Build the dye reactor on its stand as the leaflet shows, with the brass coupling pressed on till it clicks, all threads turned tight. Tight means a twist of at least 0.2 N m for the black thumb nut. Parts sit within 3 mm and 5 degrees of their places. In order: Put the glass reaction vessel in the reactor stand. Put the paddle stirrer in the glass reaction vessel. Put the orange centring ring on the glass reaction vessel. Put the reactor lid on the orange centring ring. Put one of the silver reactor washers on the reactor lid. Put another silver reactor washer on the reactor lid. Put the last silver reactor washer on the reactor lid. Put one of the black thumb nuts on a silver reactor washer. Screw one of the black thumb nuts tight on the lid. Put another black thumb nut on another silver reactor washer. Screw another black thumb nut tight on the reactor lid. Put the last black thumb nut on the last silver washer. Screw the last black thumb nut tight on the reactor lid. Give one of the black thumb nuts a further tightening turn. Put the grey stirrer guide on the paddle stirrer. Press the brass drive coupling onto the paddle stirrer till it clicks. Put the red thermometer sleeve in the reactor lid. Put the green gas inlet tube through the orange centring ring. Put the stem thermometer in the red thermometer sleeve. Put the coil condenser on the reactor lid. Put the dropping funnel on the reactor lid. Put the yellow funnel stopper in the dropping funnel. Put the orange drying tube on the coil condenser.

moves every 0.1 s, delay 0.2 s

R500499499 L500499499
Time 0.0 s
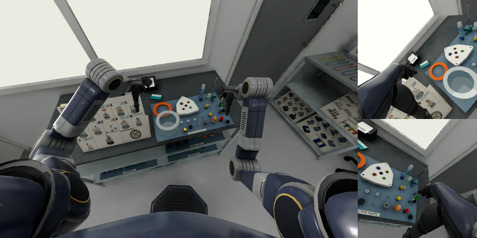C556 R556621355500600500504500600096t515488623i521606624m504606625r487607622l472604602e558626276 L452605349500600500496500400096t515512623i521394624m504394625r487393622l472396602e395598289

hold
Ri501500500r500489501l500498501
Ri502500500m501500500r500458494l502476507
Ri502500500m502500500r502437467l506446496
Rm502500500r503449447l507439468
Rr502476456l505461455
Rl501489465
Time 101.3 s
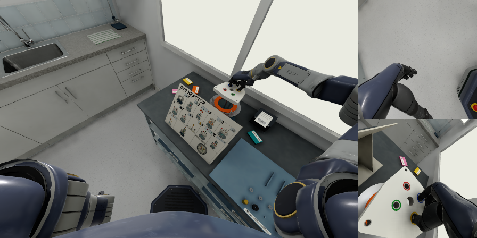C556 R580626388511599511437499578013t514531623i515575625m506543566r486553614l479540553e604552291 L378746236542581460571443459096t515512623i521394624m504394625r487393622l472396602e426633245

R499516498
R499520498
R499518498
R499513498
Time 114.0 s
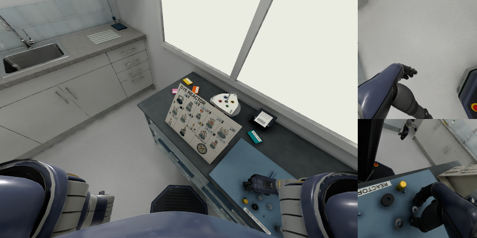C555 R590684265500600500405500531021t515529625i524565626m506565625r490540566l478539560e618571216 L378746237542581460571443459096t515512623i521394624m504394625r487393622l472396602e426633246

Rt500504500i500496500m500495500r500500501l501500500
Rt500508498i500493499m500494499r500500499l500500499
Rt501512496i499492498m500493498r500500497l500500497
Rt502519493i498491497m500493496
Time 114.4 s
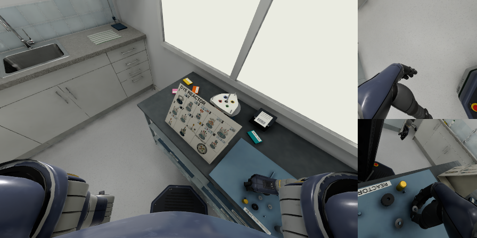C555 R590684265500600500405500531011t515534624i524560626m506560626r490540566l479539559e618571216 L378746237542581460571443459096t515512623i521394624m504394625r487393622l472396602e426633246

R500499500t502518493i498492497r500500497
R499494500t502518494i498491497m499492497r500500497l501501498
R499489500i498490497m499492497l501501498
R500489500i499492497r500500497l501501498
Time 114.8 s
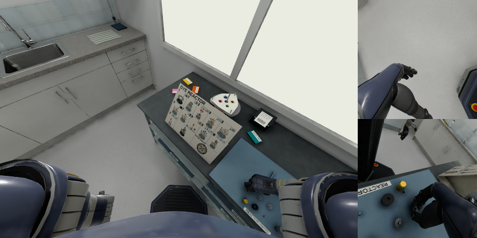C555 R590683265500600500405500531001t515541622i523557625m506557623r490540562l479540556e618570216 L379746237542581460571443459096t515512623i521394624m504394625r487393622l472396602e426633246

R499490500i499491497m500495498r500501497l500500498
Rt501503499i499495498m500498499l500500498
Ri500498500m500499500r500501497l500500498
Rl500501498
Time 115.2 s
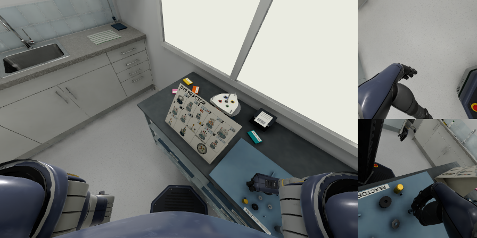C555 R590679265500600500405500531000t516547621i523553624m506554623r490541559l479541553e618566215 L379746237542581460571443459096t515512623i521394624m504394625r487393622l472396602e426633246

Rt500501500r500501498
R500499499t500499500i499498499m501500500l500501499
Rt500498502i499499500m501501501r499502499
Rt500496502i500502501
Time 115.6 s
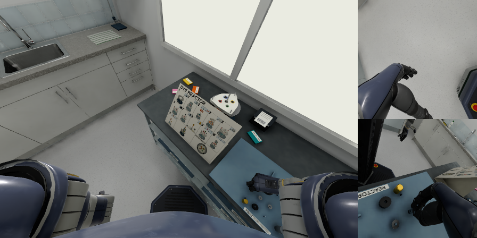C555 R590679265500600500405500531000t516545621i523554625m506554623r490542556l478542551e618566215 L378746237542581460571443459096t515512623i521394624m504394625r487393622l472396602e426633246

Rt499488504i500514504m499494493r500501501
R500500500t499470505i500528504m498487477r500499503l501499501
Rt500457502i494542500m499487461r500499504l501498503
Rt501462499i495533497m500496461r500499505l501498506
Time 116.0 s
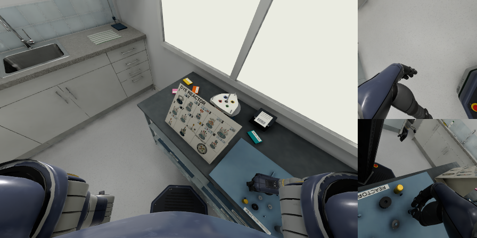C555 R590679265500600500405500531011t515532626i523568628m505547614r490543557l478542551e618566215 L379746237542581460571443459096t515512623i521394624m504394625r487393622l472396602e426633246

Rt500473496i495524495m501501477r500499504l500499504
Rt500485496i496511496m501501492
Rm501501496r500500502l500500502
Rt500496499r500500502
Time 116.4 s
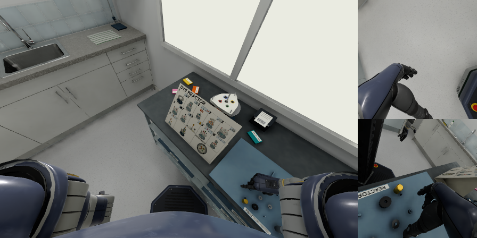C555 R590679265500600500405500531067t515492624i517604624m506542577r490541562l478540556e618566215 L379746237542581460571443459096t515512623i521394624m504394625r487393622l472396602e426633246

Rm500501498r500500502
Rr500500502l500500502
hold
Rr500499501
Rr500499501
hold
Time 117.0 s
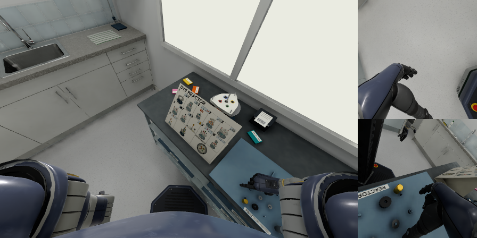C555 R590679265500600500405500531072t515488623i515606623m506543574r490540566l478539560e618566215 L379746237542581460571443459096t515512623i521394624m504394625r487393622l472396602e426633246

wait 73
R500499499 L500499500
R500494499e500494500 L500494500e501495500
R499486500e500486501 L500486500e500486500
R499479500e500479501 L500479499e501480500
R500474499e500475500 L500475499e505480500
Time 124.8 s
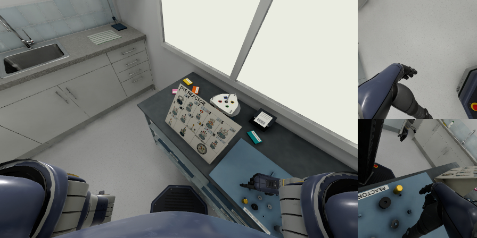C555 R590678265500600500405500531072t515488623i515606623m506543574r490540566l478539560e618566215 L378746237542581460571443459096t515512623i521394624m504394625r487393622l472396602e427633246

R500474499e500476499 L500475500e506481500
R499478500e500479500 L500478500e502480500
R499480500e500480500 L500480500e500479500
R500481500e500481500 L500481500e498479500
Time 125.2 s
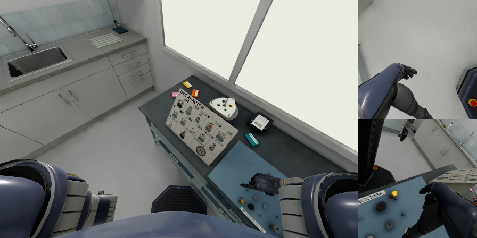C555 R590677265500600500405500531072t515488623i515606623m506543574r490540566l478539560e618565215 L378744237542581460571443459096t515512623i521394624m504394625r487393622l472396602e428633246

R500485500e500485501 L500485500e493478500
R499492500 L499493499e491485500
R499498499
R500500499
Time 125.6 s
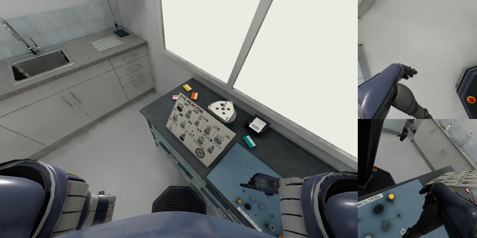C555 R590679265500600500405500531072t515488623i515606623m506543574r490540566l478539560e618566215 L378746237542581460571443459096t515512623i521394624m504394625r487393622l472396602e426633246

hold
hold
hold
hold
hold
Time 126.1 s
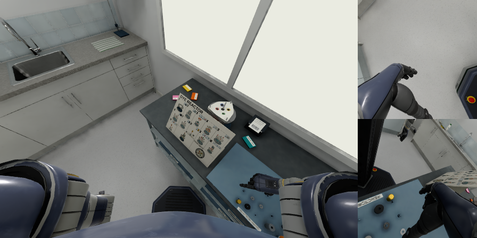C555 R590679265500600500405500531072t515488623i515606623m506543574r490540566l478539560e618566215 L378746237542581460571443459096t515512623i521394624m504394625r487393622l472396602e426633246

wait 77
R500496500e500496500 L500496500e500496500
R500488500e500489500 L500488500e500488500
R500480499e500481500 L500481500e501481500
R499476499e500477500 L500477500e503480500
R499477499e500478500 L500477499e504480500
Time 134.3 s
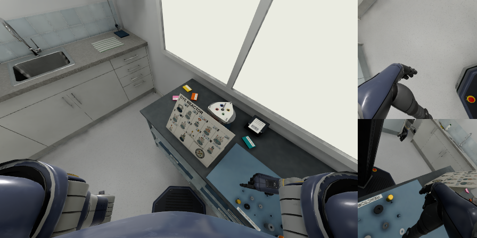C555 R590678265500600500405500531072t515488623i515606623m506543574r490540566l478539560e618566215 L378746237542581460571443459096t515512623i521394624m504394625r487393622l472396602e427633246

R500481500e500482501 L500481499e499480500
R500489500e500489501 L501489500e494483499
Le496492500
hold
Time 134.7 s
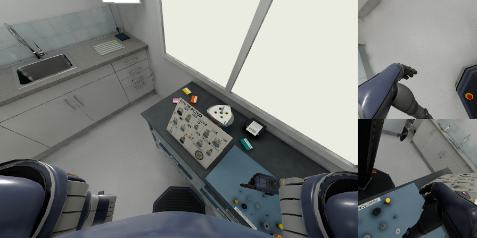C555 R590679265500600500405500531072t515488623i515606623m506543574r490540566l478539560e618566215 L379746237542581460571443459096t515512623i521394624m504394625r487393622l472396602e426633246

hold
hold
hold
hold
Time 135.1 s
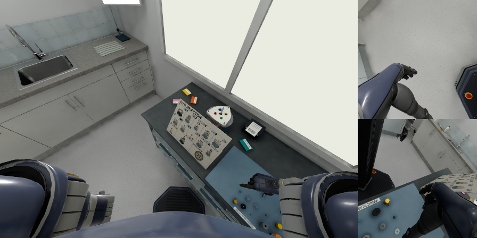C555 R590679265500600500405500531072t515488623i515606623m506543574r490540566l478539560e618566215 L379746237542581460571443459096t515512623i521394624m504394625r487393622l472396602e426633246

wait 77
R499501499 L499501499
R499506499e500506500 L499506499e500506500
R500513500e500514500 L499514500e501515500
R500520500e500521500 L501521500e500520500
R500525500e500524501 L500525500e493519499
